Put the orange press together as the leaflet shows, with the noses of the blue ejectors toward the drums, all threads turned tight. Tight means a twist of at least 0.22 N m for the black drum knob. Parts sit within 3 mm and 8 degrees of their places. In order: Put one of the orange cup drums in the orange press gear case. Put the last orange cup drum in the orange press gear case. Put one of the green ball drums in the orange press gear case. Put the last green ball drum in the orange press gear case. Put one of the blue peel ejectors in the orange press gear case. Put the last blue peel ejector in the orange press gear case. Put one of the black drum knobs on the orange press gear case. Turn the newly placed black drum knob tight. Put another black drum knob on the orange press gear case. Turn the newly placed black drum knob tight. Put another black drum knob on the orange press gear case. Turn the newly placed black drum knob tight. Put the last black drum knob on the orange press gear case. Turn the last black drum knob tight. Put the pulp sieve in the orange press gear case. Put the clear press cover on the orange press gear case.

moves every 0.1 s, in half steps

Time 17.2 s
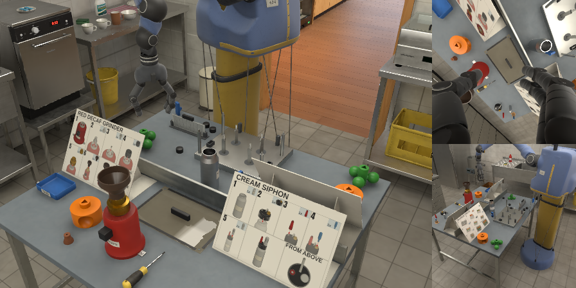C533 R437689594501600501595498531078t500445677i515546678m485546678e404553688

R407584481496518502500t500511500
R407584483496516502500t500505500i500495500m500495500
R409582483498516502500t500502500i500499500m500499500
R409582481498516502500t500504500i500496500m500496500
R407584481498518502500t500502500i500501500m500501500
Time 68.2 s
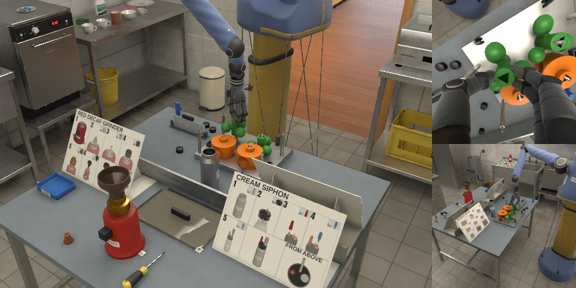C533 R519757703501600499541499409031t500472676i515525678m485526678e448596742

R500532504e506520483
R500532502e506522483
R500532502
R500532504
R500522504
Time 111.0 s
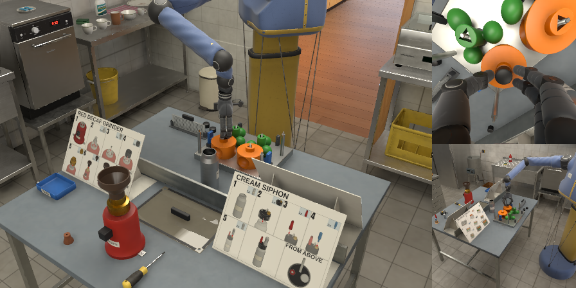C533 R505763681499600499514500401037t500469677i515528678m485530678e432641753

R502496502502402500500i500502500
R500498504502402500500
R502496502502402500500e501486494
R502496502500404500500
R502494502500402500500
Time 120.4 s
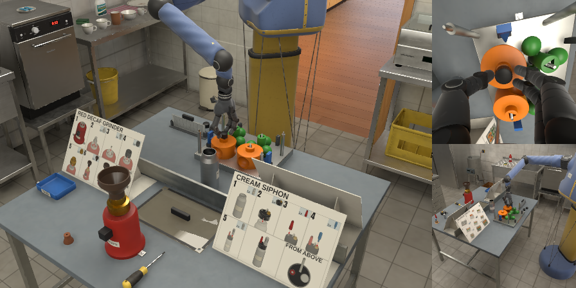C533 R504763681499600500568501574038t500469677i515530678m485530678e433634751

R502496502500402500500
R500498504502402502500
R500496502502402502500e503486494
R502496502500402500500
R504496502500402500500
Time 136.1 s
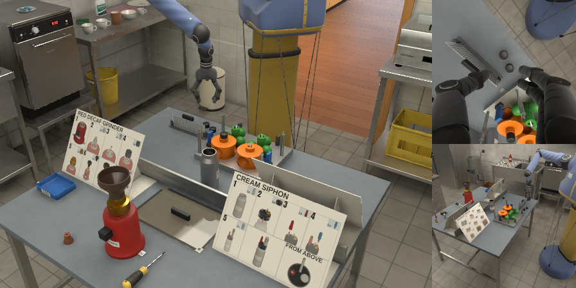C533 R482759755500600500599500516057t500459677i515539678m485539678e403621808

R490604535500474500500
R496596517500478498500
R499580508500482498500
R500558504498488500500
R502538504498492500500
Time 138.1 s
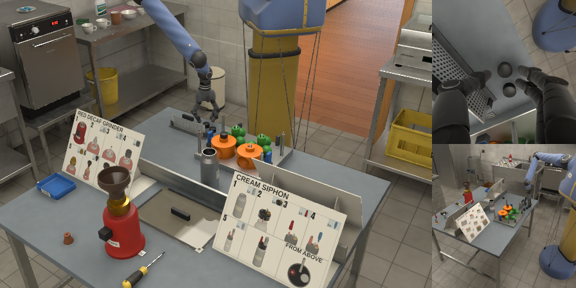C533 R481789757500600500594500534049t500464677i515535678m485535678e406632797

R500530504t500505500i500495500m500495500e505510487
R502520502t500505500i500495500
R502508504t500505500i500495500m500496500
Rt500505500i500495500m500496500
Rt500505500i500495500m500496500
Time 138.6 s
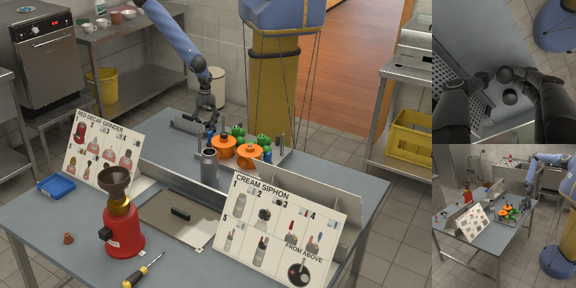C533 R481794757500600500594500534034t500471677i515528678m485529678e407634795

Rt500505500i500495500m500496500
Rt500505500i500495500m500496500
Rt500500499i500499500m500496500
Rt500502499i500499499m500499500
Rt500510496i500492497m500494498
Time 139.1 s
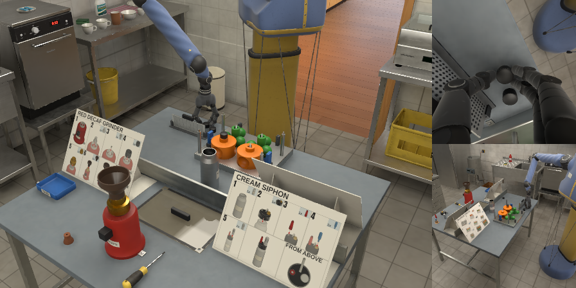C533 R481794757500600500594500534028t500474676i515525678m485525678e407634795

Rt500518494i500487496m500489496
R502498502
R502494502500498500500
R502476502500494498500
R502456502498486498500i500487496
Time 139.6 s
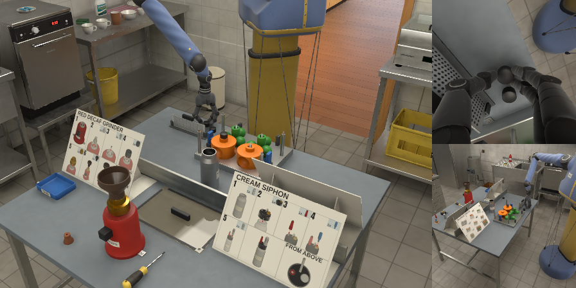C533 R481791757501600500593499537025t500476676i515524678m485524678e407633796

R500438504495466495500
R500428504493446491500m500489497
R500422504491438491500
R502422502489438491500t500518494i500485495m500487496
R504422498489436493500t500520492i500483494m500485495
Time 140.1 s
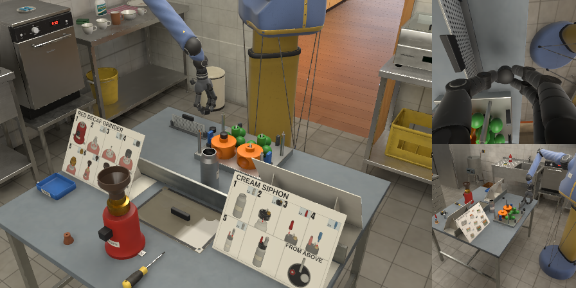C533 R481772757509599494563499578025t500477676i515524678m485524678e402621812

R507424495492436497500t500521492i500482494m500484495
R512426486492436501500
R517430478492438503500e497490523
R527436471494436503500e500504502
R532442462495436505500
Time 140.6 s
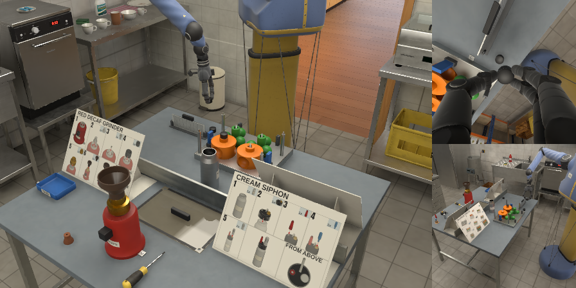C533 R485753751512599493506506600024t500477676i515524678m485524678e400617819

R537452455493438505500
R540462449493438505500
R544474446495438505500
R546480444493438505500
R547486442493436505500
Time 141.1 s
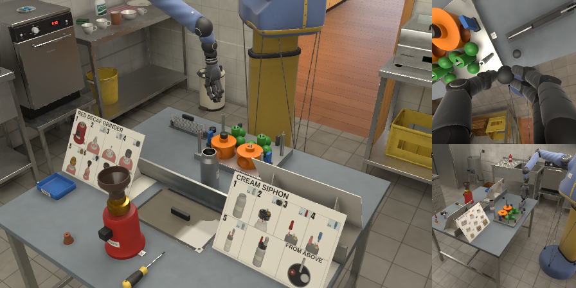C533 R496745737512599493449512585024t500477676i515524678m485524678e404622805

R547490442493436507500
R547494442493438507500
R547496442493438505500e530518428
R547498442495438507500e535516421
R547502442497438510500e542520412
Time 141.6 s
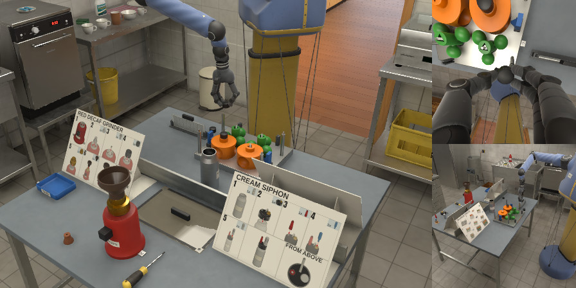C533 R507745722510599494412512546024t500477676i515524678m485524678e412628783

R548510444500436514500e551522403
R544520446502438514500
R537532457504440514500
R527542471503446512500
R514538486501462510500
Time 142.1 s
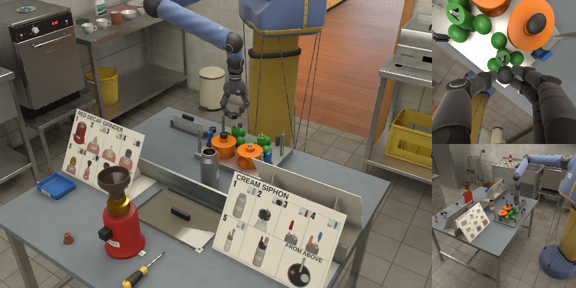C533 R518754708500600500401500487024t500477676i515524678m485524678e426635759

R506526497501478506500
R502512502t500518493i500484495m500486495
R502502504t500514495i500487496m500489496
hold
hold
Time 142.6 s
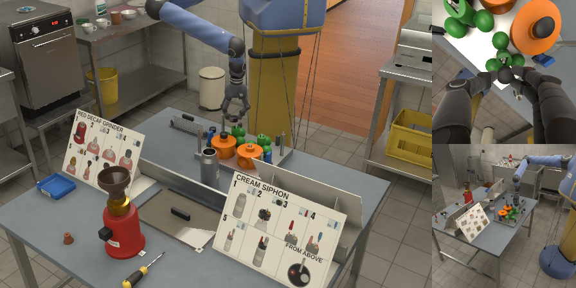C533 R518757708498600500402498481025t500476676i515524678m485524677e429637756

hold
R504498498
R505500493
R505500493
R505500493
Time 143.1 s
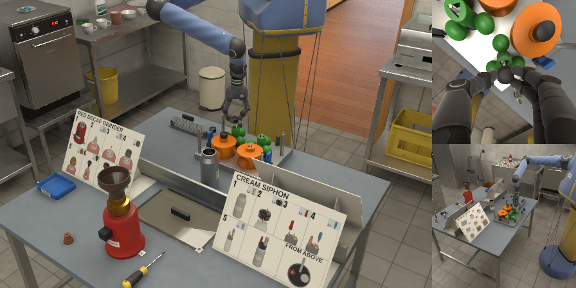C533 R519757706498600500402498481025t500476676i515524678m485524677e430637755

R505502493498500498500
R507502493
R505500493
R507500493
R507500493
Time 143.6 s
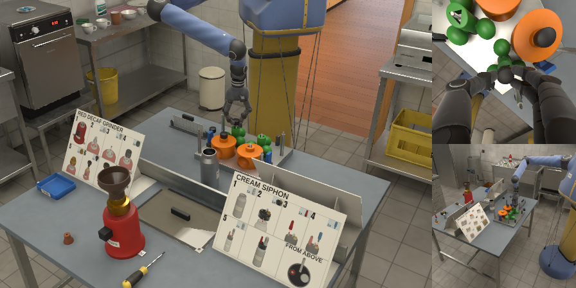C533 R520758704499600499402499481025t500476676i515524678m485524677e431638754

R505502493
R502506498
R500508502
R502508504
R502508504
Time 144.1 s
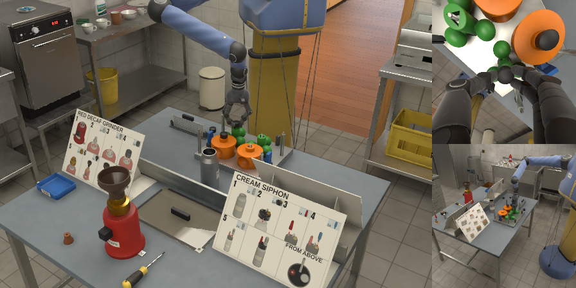C533 R520761703499600499402499481025t500476676i515524678m485524677e432639753

R502508504
R502508502
R500508502
R502496502t500515495m500488496
Rt500516494i500485495m500487496
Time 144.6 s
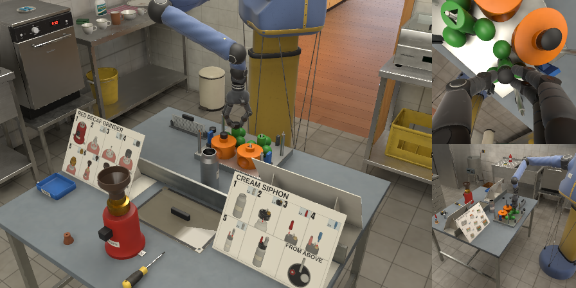C533 R520762703499600499402499481025t500477676i515524678m485524677e432640753

hold
hold
hold
hold
R502498502500538500500t500517493i500484494m500486495
R502498500498578498500t500519493i500483494m500485495
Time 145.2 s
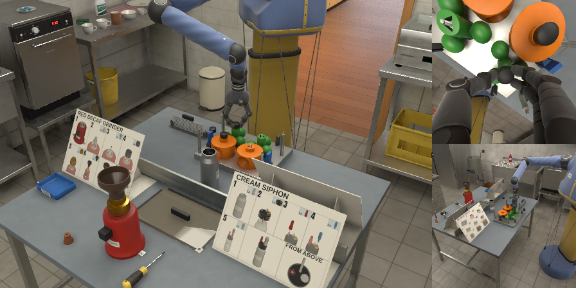C533 R520762703499600499400499501025t500477676i515524678m485524677e432640753

R502496500498594498500t500518493
R502496500498594500500i500484494
R502498500500594500500e498504502
R502498500500594500500
R500496502498594500500t500517494i500484495m500486495
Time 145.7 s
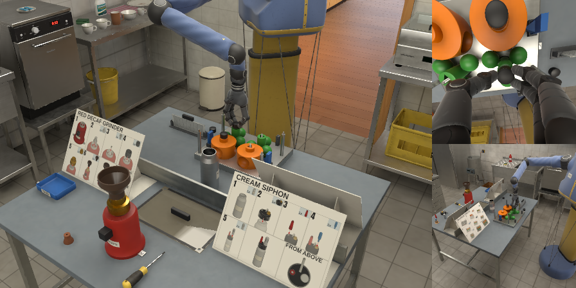C533 R520762702500600499438500578025t500477676i515524678m485524677e431642754

R500496502498594500500
R500498502498596500500e497504504
R500498502498596500500
R500496502500594500500
R500498504500594498500
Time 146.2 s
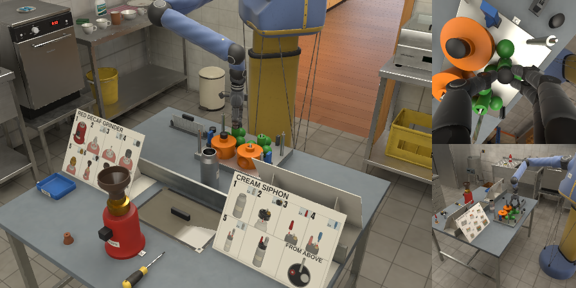C533 R519762702499600499513501599025t500476676i515523678m485524677e431644755

R502498504498594498500
R502498504498594500500e498504504
R502498504500594500500
R502498504500594500500t500517494i500486495m500487496
R502498504498594500500
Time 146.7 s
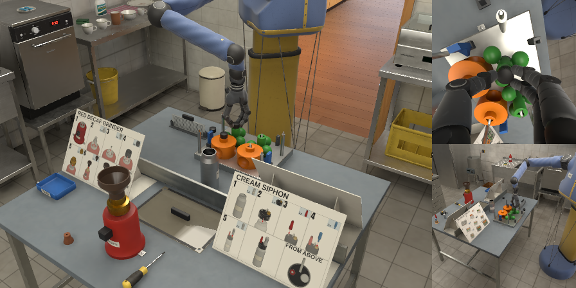C533 R519763703499600499590501544025t500476676i515523678m485524677e431646756

R502498504498594498500e497504506
R502498504498594498500
R504496503498594498500
R504498503500594500500
R504498503500594500500e498504502
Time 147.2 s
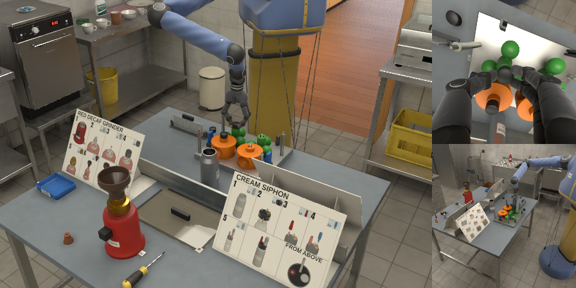C533 R519763703499600499591500458025t500476676i515523677m485523677e430648757

R504498503498596498500
R504498503498594498500
R504498503498594500500
R504498503498594500500
R506498501498594498500e498500502
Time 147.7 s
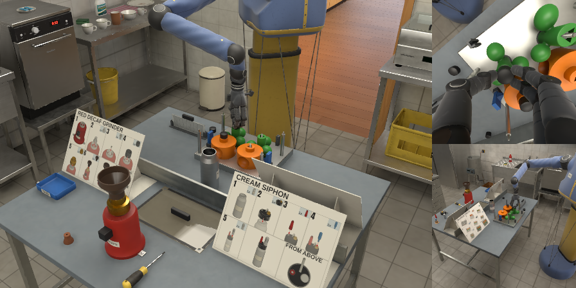C533 R519763703499600499524499403025t500476676i515523677m485524677e431650758

R504498502498594498500
R504498502498582498500t500517494i500487496m500488496
R504498502498546500500
R502498502500514500500
R502498502500502500500
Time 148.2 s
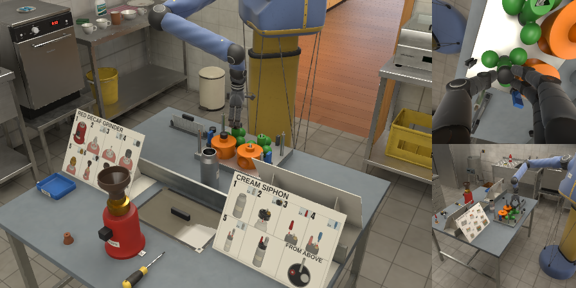C533 R520763703500600500477499403025t500476676i515523678m485524677e431650758

hold
hold
Rt500511497i500492498m500492498
R502498502498496500500t500503499i500498499m500498499e498486498
R502498500500490500500t500499500i500501500m500501500e499482494
R502498498500480500500t500498500i500502500m500502500e499482494
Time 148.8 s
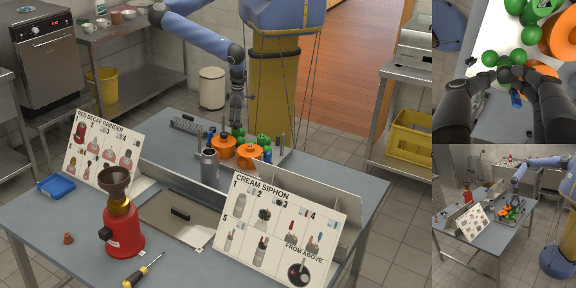C533 R520763703500600499480499402027t500475677i515524678m485525678e431648757

R502498498500450500500t500497500i500503500m500504500
R500498500500422500500t500496500i500505500m500505500
R500498502500408502500t500496499m500503500
R500496502500406502500t500497499
R502496504500406500500m500501500e498490500
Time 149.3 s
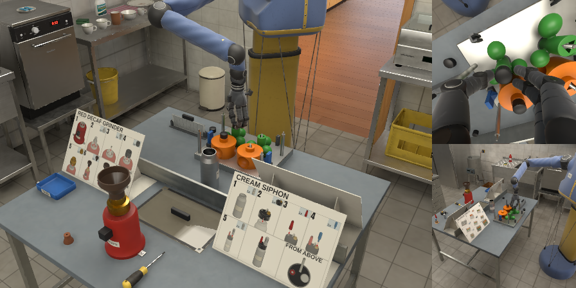C533 R520763703499600499547499412038t500469676i515529678m485529678e431646756

R502496504502406500500t500500501i500501500
R502496504502406502500t500501500
R502498502500404502500t500501500
R500498502500406500500e498490500
R500496502502408500500
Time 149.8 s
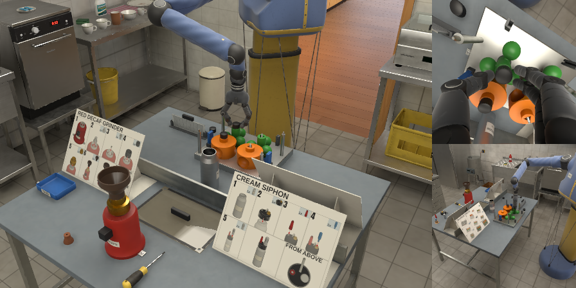C533 R519763703500600499600500490038t500469676i515530678m485530678e431644755

R502496502500408500500
R502498504500406502500
R500498504500404502500
R502496502502406500500e500492498
R502496502502408500500
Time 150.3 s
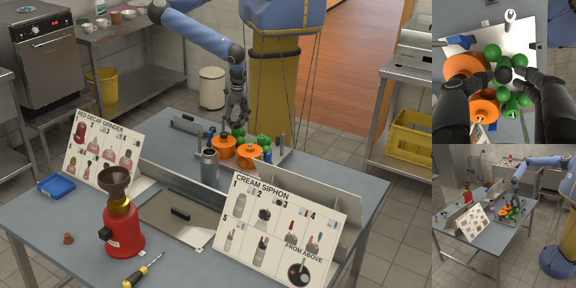C533 R519763703500600499570501571038t500469676i515530678m485530678e431643755

R502496502500406500500
R502498504500406502500e500494498
R502496502500406502500
R502496502500408500500
R500498504502406500500e498490500
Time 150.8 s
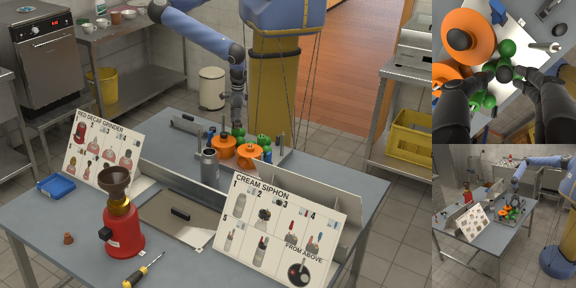C533 R519763703500600499489501599038t500469676i515530678m485530678e431641754

R500498504500406500500
R502496502500406500500
R502496504500406502500
R502496502500406502500
R502498502502408500500e500492498
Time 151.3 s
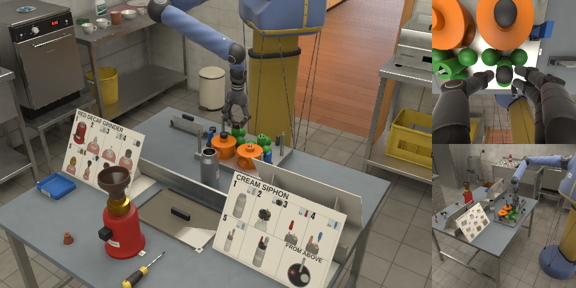C533 R519763703499600499415500553038t500469676i515530678m485530678e432639753

R502498502502408500500
R502496502500406500500
R502496502500404500500e500488498
R500496504500406502500
R500496504500408502500
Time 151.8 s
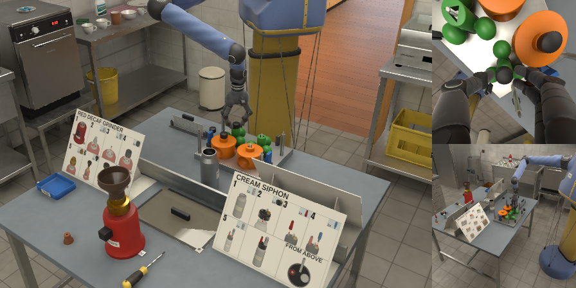C533 R519763703499600499405499468038t500469676i515530678m485530678e432636752

R502496504502410500500
R502498502502438500500
R500498502500476500500
hold
hold
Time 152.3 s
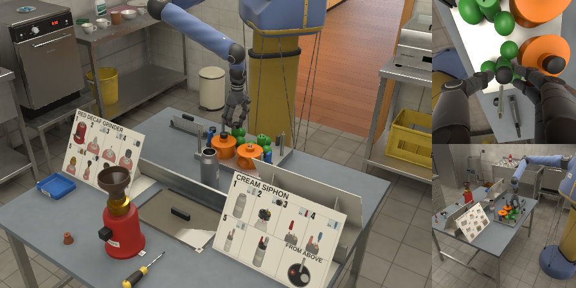C533 R519763703500600499423499436038t500469676i515530678m485530678e432636752

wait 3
R502498504
hold
hold
Rt500502500i500498500m500498500
Rt500504500i500495500m500491500
Rt500504500
R502496504500502500500t500504500i500495500m500496500
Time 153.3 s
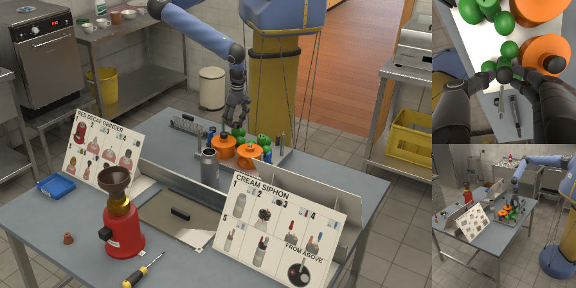C533 R519763703500600499423499436030t500472676i515526678m485524678e432636752

Rt500501500i500495500
R502496502500508500500t500499500i500495500m500501500
R502498502500542500500t500507498i500495498m500493498
R502498504498576500500t500515495i500491496m500487496e498502502
R500496504498592500500t500517494i500490496m500486495
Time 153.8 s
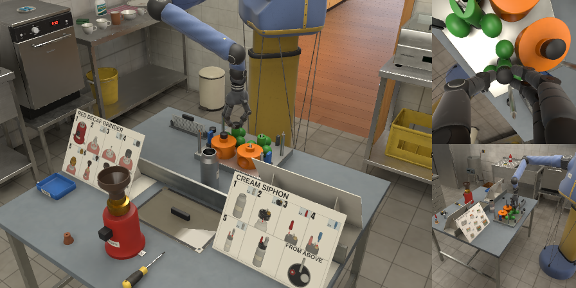C533 R520763703500600499404499471026t500474676i515523677m485523678e432636752

R500496502500596500500t500518493i500488496m500486495
R500496504500596500500t500520492i500486495m500484494
R500496504498594500500t500520492
R500496504498596500500t500521492i500485495m500483495e497502504
R500496504498596500500m500484495
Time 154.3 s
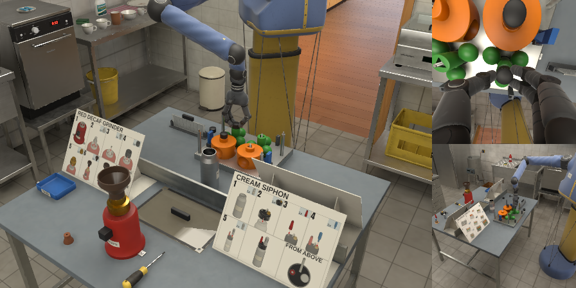C533 R519763703500600499418500558025t500475676i515522677m485522677e432638753

R502496504498594500500
R502496504500594500500
R503496506500596498500
R503496506498596500500
R503496506498596500500t500520493i500487496m500485495e498502502
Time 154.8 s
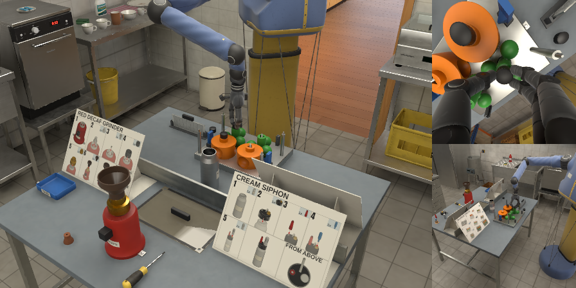C533 R519763703499600499494501600024t500474676i515521677m485521677e431641754

R503496506498596500500
R502496504500596500500
R502496504500594500500i500488496m500487495
R502496504498596500500
R504496503498596500500t500519493i500489496m500488496e497504504
